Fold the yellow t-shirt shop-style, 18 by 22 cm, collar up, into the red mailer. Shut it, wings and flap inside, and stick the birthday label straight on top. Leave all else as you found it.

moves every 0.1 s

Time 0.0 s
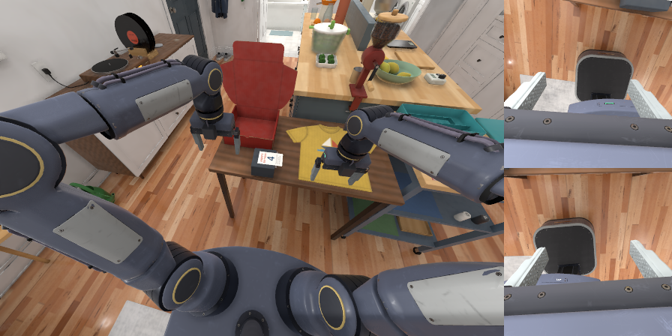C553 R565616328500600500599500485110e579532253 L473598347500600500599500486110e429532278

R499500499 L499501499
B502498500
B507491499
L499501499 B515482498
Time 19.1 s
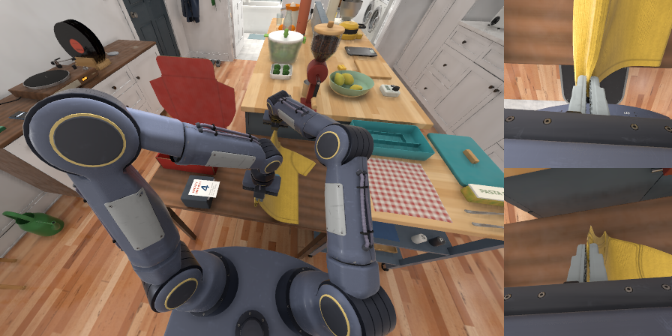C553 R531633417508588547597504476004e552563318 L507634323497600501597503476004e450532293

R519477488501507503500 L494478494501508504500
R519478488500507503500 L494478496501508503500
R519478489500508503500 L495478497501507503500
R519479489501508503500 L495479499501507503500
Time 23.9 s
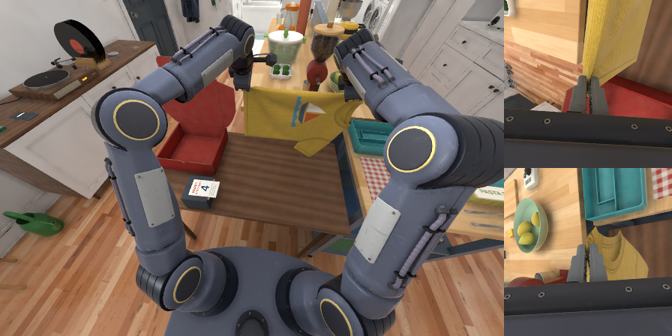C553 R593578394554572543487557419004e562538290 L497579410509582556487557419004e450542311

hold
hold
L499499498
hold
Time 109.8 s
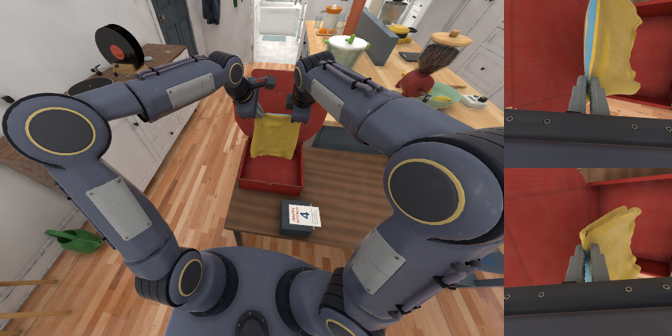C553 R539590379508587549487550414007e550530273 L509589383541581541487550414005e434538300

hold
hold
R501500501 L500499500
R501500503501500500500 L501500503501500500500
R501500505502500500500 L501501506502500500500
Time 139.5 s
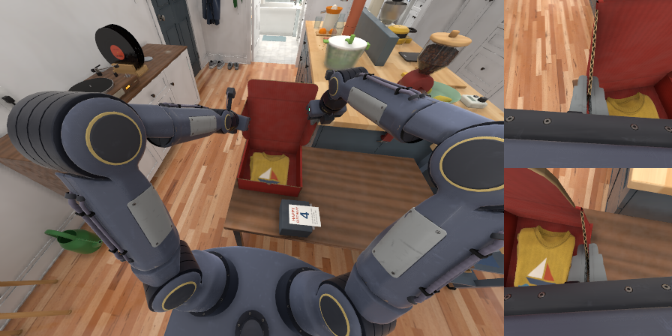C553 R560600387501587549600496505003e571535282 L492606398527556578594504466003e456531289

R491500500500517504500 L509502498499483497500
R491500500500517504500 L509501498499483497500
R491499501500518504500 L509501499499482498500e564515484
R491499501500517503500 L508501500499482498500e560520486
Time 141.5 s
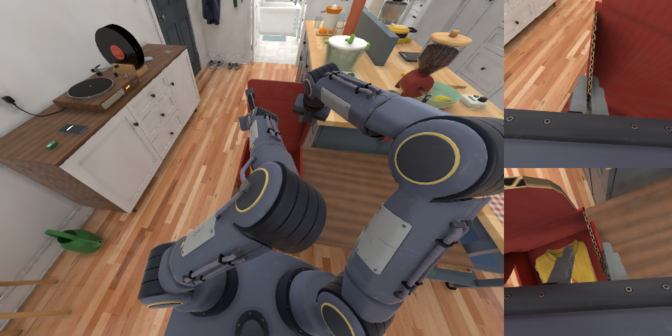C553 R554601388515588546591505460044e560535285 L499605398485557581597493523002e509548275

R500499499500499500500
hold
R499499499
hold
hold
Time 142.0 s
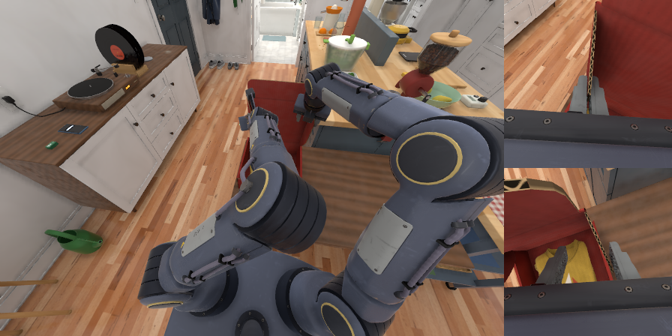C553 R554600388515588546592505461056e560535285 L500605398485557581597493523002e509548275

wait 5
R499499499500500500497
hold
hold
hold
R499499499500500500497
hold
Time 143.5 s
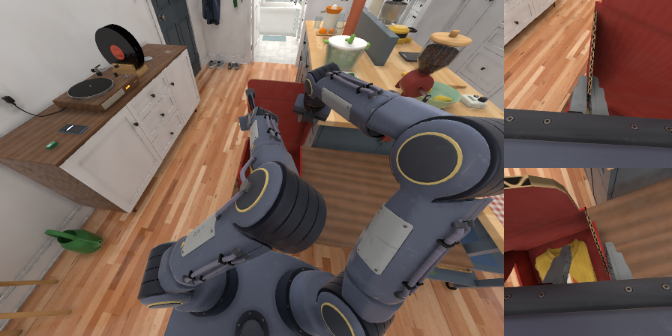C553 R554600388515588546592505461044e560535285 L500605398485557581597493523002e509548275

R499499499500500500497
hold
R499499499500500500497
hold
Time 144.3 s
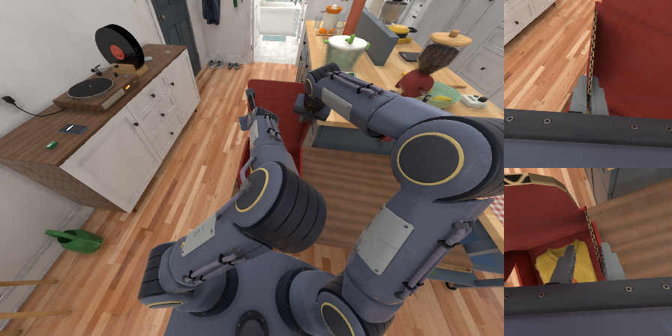C553 R554600388514588546592505461033e560535285 L500605398485557581597493523002e509548276

R500499499500500499497
hold
R499499499500500500497
hold
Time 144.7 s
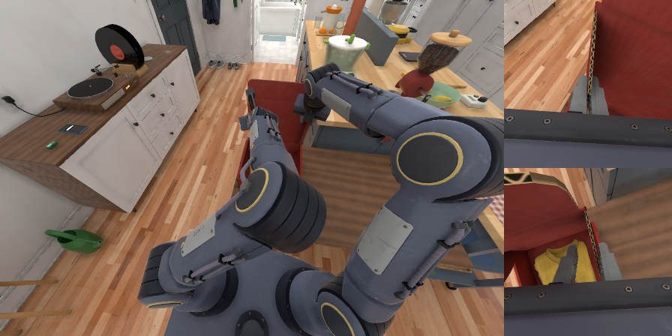C553 R554600388515588546592505461028e560535285 L500605398485557581597493523002e509548276

R499499499500500500497
hold
R499499499500500500497
hold
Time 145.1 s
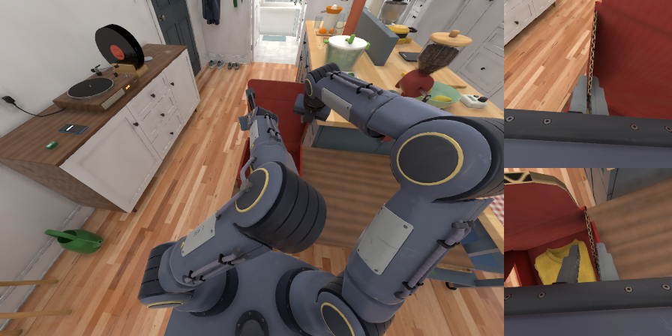C553 R554600388515588546592505461022e560535285 L500605398485557581597493523002e509548276

R499499499500500500497
hold
R499499499500500500497
hold
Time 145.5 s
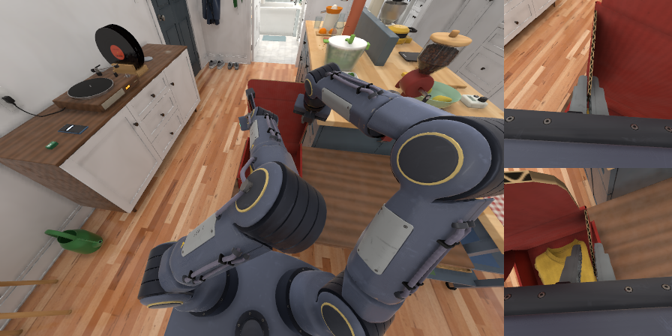C553 R554600388515588546592505461017e560535285 L500605398485557581597493523002e509548275

hold
hold
R499499499500501500500
hold
R499499500500501500497
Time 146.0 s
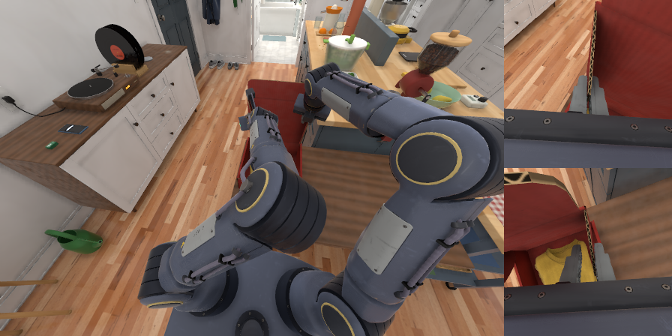C553 R554600388515588545592505460017e560535285 L500605398485557581597493523002e509548275

Le506506500
Le510509499
R499499499 L500501499e511510499
R499499499501500500500 L499501499500501500500e509508499
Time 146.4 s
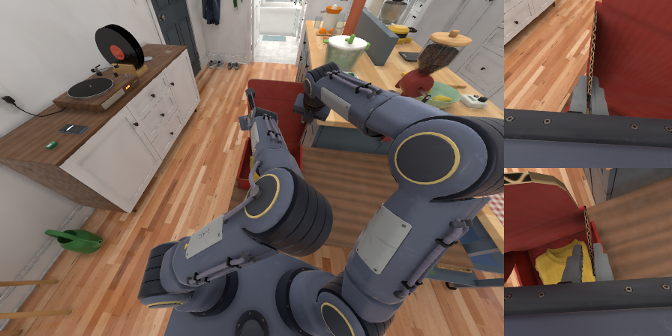C553 R554600388515588545591505460014e560535285 L500605398485557581597493523002e512550275

R499500497502499500500 L498501498501504501500
R499501496502498499500 L497502496502506501500
R499502494502498499500 L496503495503507501500
R498502493503498499500 L496504494503507501500
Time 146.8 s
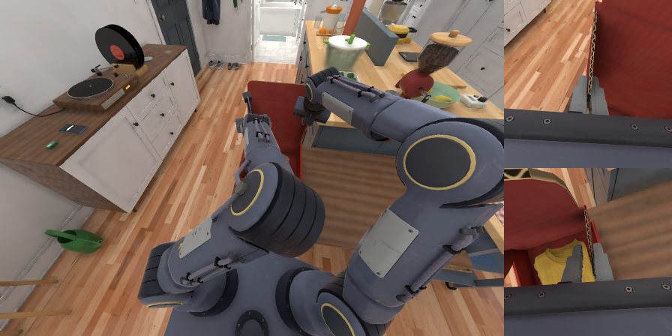C553 R554601386515586549592505462014e561534283 L498606397492553584599493514003e508547274

R499503492505499499500 L496504493504507501500
R498504491506499499500 L495505491505507501500
R498504489506499499500 L495506490505507502500
R498505488506498499500 L495507489506507502500
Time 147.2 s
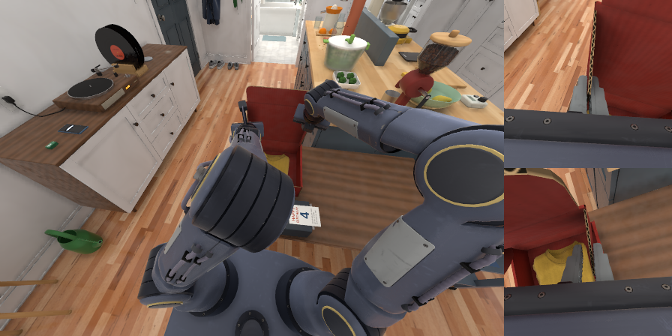C553 R554603382515581556593507465014e562532277 L497608393500545589600495502003e498540275

R498506488507499498500 L495508489506507502500
R498507488508499498500 L496508489506506501500
R498507488508499499500 L497509489506503500500
R498508488507500499500 L498509490507501500500
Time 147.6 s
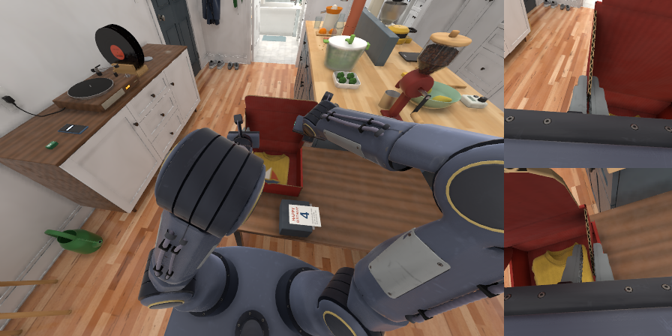C553 R553607378516574565594509467014e562530271 L495611389506534594600495495003e491536277

R498508489507500499500 L498509490506500500500
R498508489508500499500e493497491 L499509491506500499500
R498508489508500499500 L499509491506500499500
R498509489508500499500 L499510491506500500500
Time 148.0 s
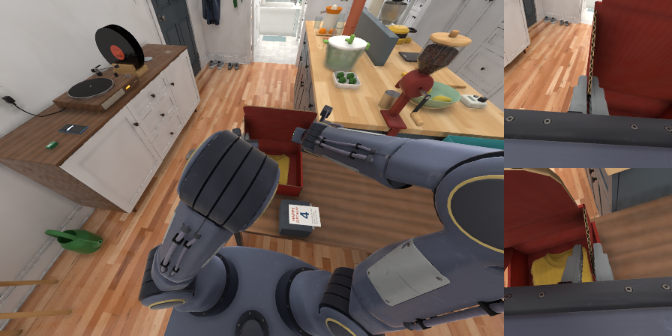C553 R553610373517566574594511468014e558529267 L494615385507524597600494494003e495539279

R498510489508500498500 L498510491507500500500
R498509490507501499500 L499510492507500499500
R498510490507501499500 L499510492506500499500
R498510490507500499500 L499511492507500499500
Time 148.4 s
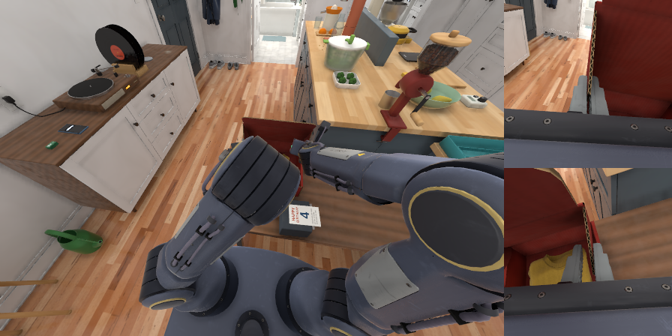C553 R552615369519557580594512469014e549528265 L494619381507513599600493493003e502544283

R498510491508500499500 L499511492507500500500
R499510492508500499500 L499511493507499500500
R498510492508500499500 L499510494506499499500
R498509493508500499500 L499510494506500499500
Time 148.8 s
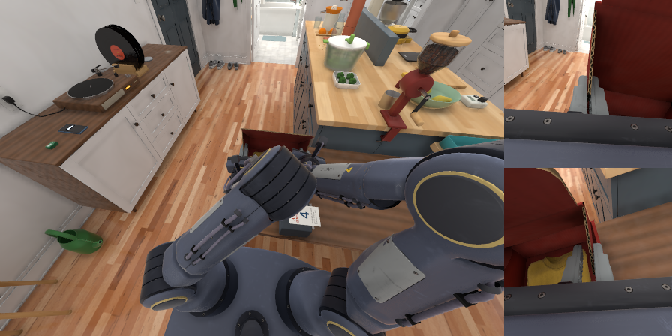C553 R551620365519547586595514471014e552529269 L493623378507501600599492493003e511553288

R497509493507500499500e503504515 L499509494505500500500
R498508494506500500500e503505515 L499508495505500500500
R499507495504500500500e501504513 L499507496504500500500
R499505496503500499500e501504512 L499506497503500500500
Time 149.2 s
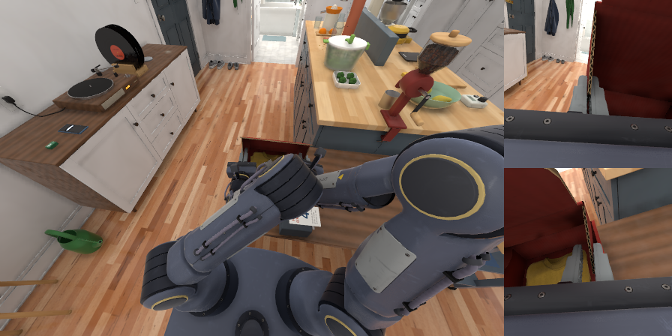C553 R551623363520541589595516472014e553531275 L493626376507493599599492492003e517562292

R498503497503500499500e502504510 L499505498502500500500
R498502498503500500500e502503508 L500504498
R499501498 L500502499
hold
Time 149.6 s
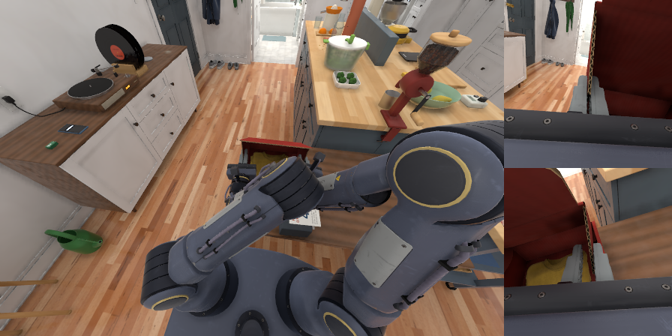C553 R551624363520537591595516472014e554532278 L493628376507491599599492492003e518565293

hold
R499499499500500500512
R499499499500499499500
R500499499499499498520e506500501
R501500499499499499500e509501502
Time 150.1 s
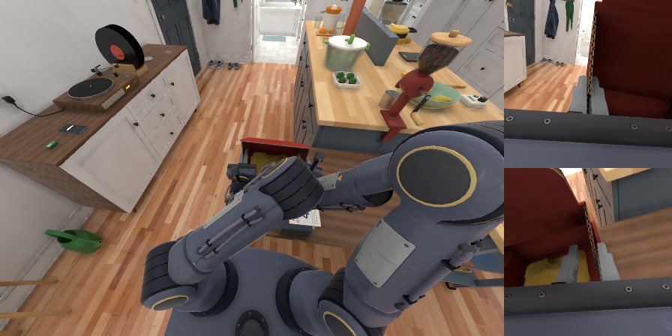C553 R551624363520538590595514473031e555532278 L493628376507491599599492492002e518565293

R500500499500499499500e508501502
R499500499e506501502
R500499499500499499500e506501501
R499498497e506500500
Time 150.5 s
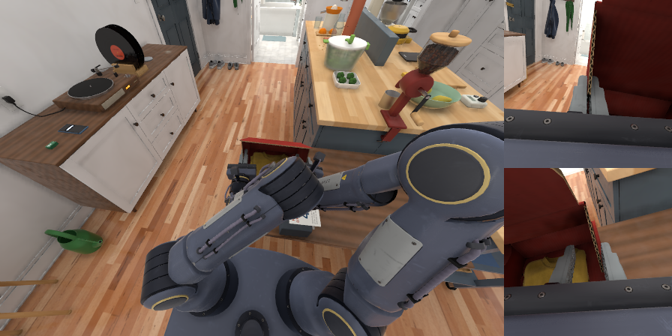C553 R551624363519538591596513475034e558532279 L493628376507492599599492492002e518565293

R499498494e507500498
R498497491e507499495
R497496488e507498493
R496495485500499499500
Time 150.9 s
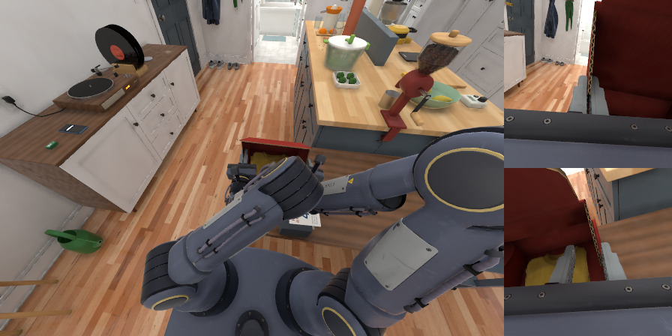C553 R550623358518538591596513475034e561532277 L493628376508492599599492492003e518565293

R497495484
R497494485500499499500
R498494486
R498493488500499499500
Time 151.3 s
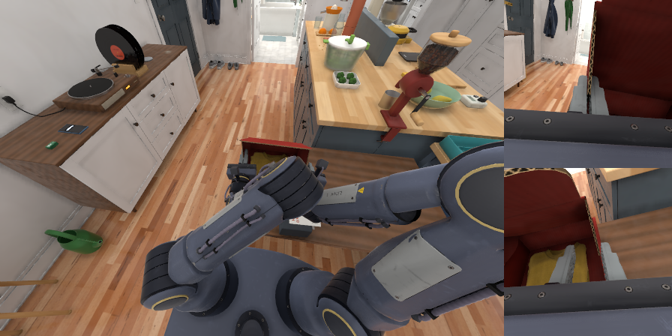C552 R550621352518538591596512476034e563530272 L493628376508492599599492491003e518565293

R500494492499499498500
R504494495497498496500
R509495497496496495503
R515496497495495494500
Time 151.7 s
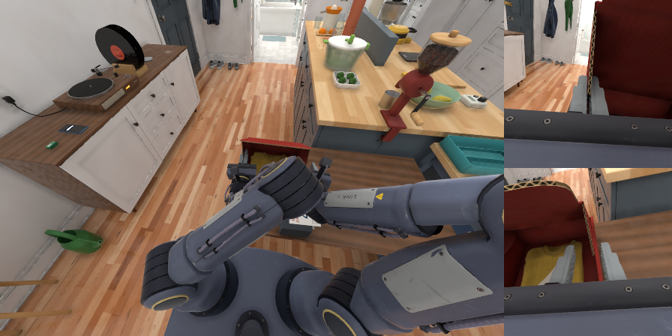C552 R552619351516541590598505481034e568529265 L493628376508492599599492491003e518565293

R521496497495495494505
R524495496495495494500
R524495496494495493500
R521494497494495493500
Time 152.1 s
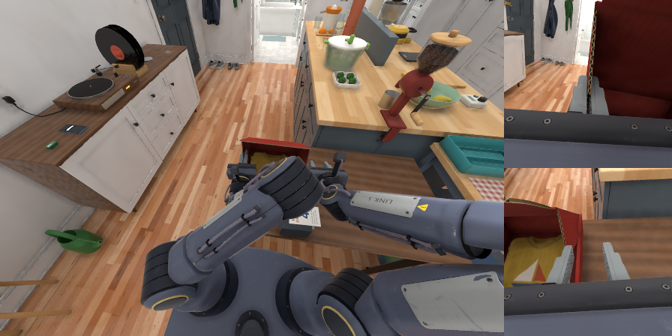C552 R562617350513547587599494488039e577530255 L493628376508492599599492491003e518565293

R517494497495495494504
R512492498493495492500
R505490498491494491504
R501487499491492492500
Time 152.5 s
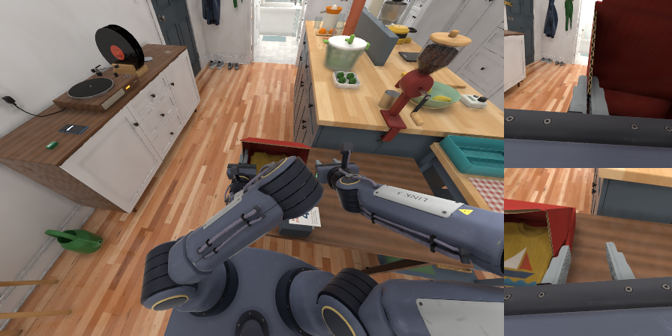C552 R567614349511555583598482498047e582532245 L493628376508492599599492491003e518565293

R501485499491492492505
R501483500491492491500
R500481500490492491500
R500480500490492491504
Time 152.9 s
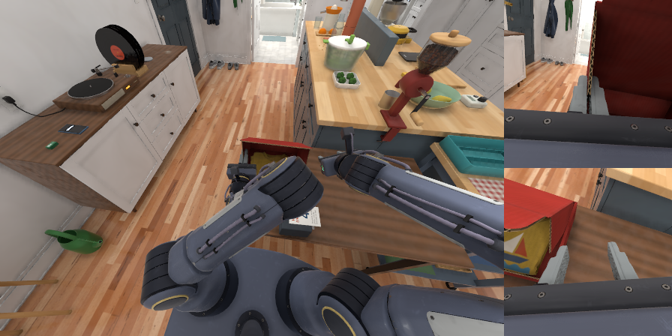C552 R568606349509564576595471513056e585533239 L493628376508492599599492491003e518565293

R500478500489491491500
R499479499489490491504
R499480500489490491500
R499481501489490490504
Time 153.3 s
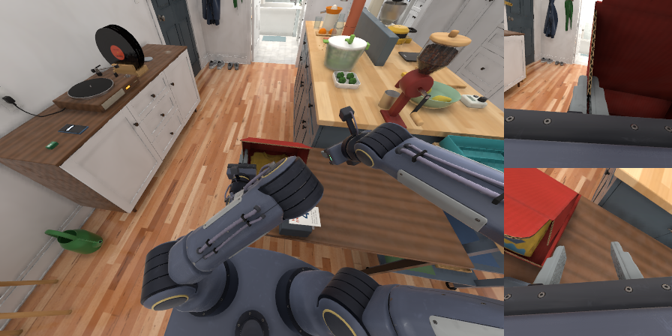C552 R568597350509574566587463531064e586534239 L493628376508492599599492491003e518565293

R497483501489488491500 L499500499500499500500
R494484502489487492505
R492485503490486493500
R489486505490486493505
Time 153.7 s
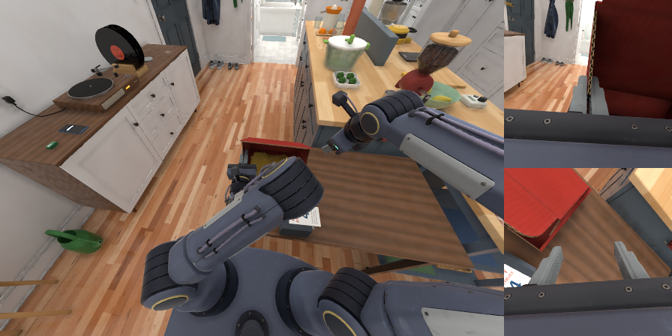C552 R566591351506583555575460553074e583532243 L493628376508492599599492492003e518565293

R486485506490486493500
R484486506490486493505
R483488506490486494500
R483491507490486494505
